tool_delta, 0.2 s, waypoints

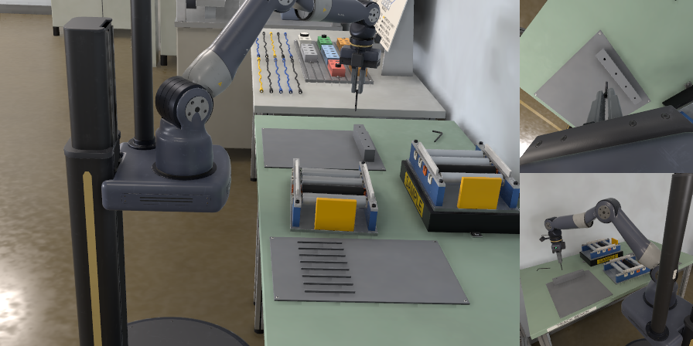R 310 584 1991, 0 100 1, 94 0 -35, 8. Base. Camera 756, 2 40 92, 100 -4 0

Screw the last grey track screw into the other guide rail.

R447488496500500467492
